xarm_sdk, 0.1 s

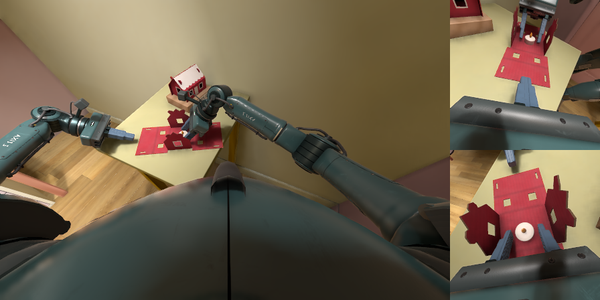R 466 159 17, -8 66 -75, 99 13 0, 52. L 441 349 28, 10 -86 -50, -99 -12 1, 0. Base. Camera 100 1 450, 57 1 -82, 2 -100 0
right.set_servo_cartesian([466.1, 158.7, 17.2, 179.7, -41.7, 97.5])
right.set_gripper_position(402)
left.set_servo_cartesian([440.9, 349.2, 28.2, 179.3, -59.7, -82.3])
left.set_gripper_position(0)
base.move(0.0, 0.0, 0.0)

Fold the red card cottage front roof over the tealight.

right.set_servo_cartesian([466.0, 157.7, 7.5, 179.8, -40.9, 97.4])
left.set_servo_cartesian([442.6, 342.3, 14.4, 179.3, -59.7, -82.2])
base.move(0.0, -0.1, 0.0)
